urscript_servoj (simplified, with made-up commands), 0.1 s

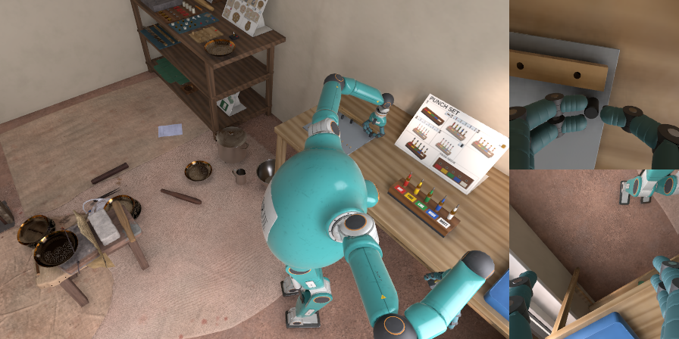R joints 120 120 -97 131 -71 93 124, 277 -403 239, 0 0 -100, 0 100 0, 126, tips 0 -75 146, 12 74 147, -12 74 147. L joints 55 91 -65 83 -85 70 -45, 408 563 24, -4 5 -100, 63 -77 -6, 13, tips 0 15 130, 12 -15 131, -12 -15 130. Torso joints 472. Base. Camera -325 -768 1306, 5 66 -75, 100 -8 0
right: servoj([2.1028, 2.0943, -1.7006, 2.2928, -1.2371, 1.6155, 2.1727])
right: rq_move(0)
right: set_thumb([0.000, -0.075, 0.146])
right: set_index([0.012, 0.074, 0.147])
right: set_middle([-0.012, 0.074, 0.147])
left: servoj([0.9644, 1.5910, -1.1430, 1.4552, -1.4772, 1.2139, -0.7809])
left: rq_move(230)
left: set_thumb([0.000, 0.015, 0.130])
left: set_index([0.012, -0.015, 0.131])
left: set_middle([-0.012, -0.015, 0.130])
set_torso([0.472])
set_base([0.000, 0.000, 0.0000])

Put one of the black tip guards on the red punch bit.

left: rq_move(244)
left: set_thumb([0.000, 0.012, 0.130])
left: set_index([0.012, -0.010, 0.131])
left: set_middle([-0.012, -0.010, 0.130])
